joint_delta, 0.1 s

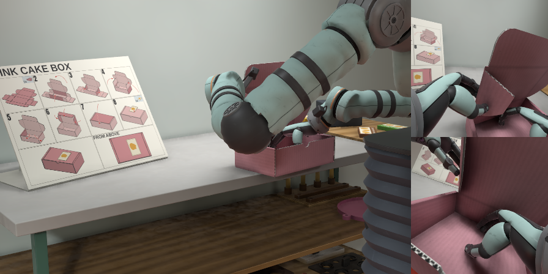R joints 48 21 -64 98 27 -64 105, 453 99 16, 1 51 -86, 99 14 9, 41, tips 15 15 104, 18 69 105, 4 68 104. L joints 15 53 -16 115 78 -44 64, 484 187 123, 7 -82 -57, -100 -8 0, 17, tips 10 -26 103, 18 -56 105, 3 -57 105. Torso joints 236. Base. Camera -719 1144 385, 81 -56 -20, -57 -82 -2

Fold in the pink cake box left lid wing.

R497501500500499500500508t497494500i500501500m499502501 L469540524506551520460533t503519500i499483499m500485499 B500500500
